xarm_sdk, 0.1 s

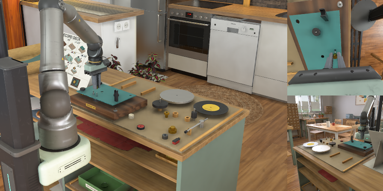R 456 240 126, 0 0 -100, -100 0 0, 13. Base. Camera -681 -1052 784, 70 60 -38, 66 -75 1
arm.set_servo_cartesian([456.1, 240.3, 125.8, -180.0, -0.1, -90.0])
arm.set_gripper_position(99)
base.move(0.0, 0.0, 0.0)

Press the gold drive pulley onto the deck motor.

arm.set_servo_cartesian([456.1, 239.9, 125.2, -179.8, -0.1, -90.1])
arm.set_gripper_position(53)
base.move(0.0, 0.2, 0.0)
